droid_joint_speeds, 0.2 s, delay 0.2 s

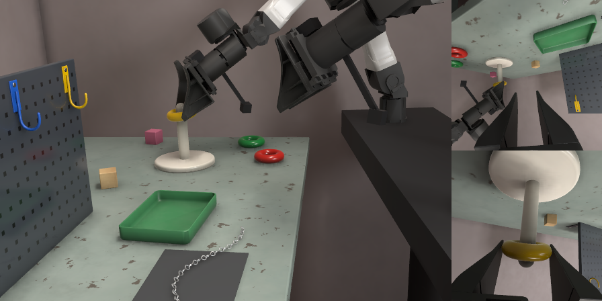R joints 12 20 112 -9 84 -4, 556 -176 920, 79 29 -54, -34 94 0, 69. L joints 31 -30 140 12 90 0, 336 134 993, 72 -44 -53, 52 86 0, 29. Camera 381 998 1168, 7 -96 -28, -100 -6 -5

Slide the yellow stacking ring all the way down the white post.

[0.00, 0.35, 0.16, -0.50, 0.00, 0.00, 0.22, 0.00, 0.00, 0.00, 0.00, 0.00, 0.00, 0.62]
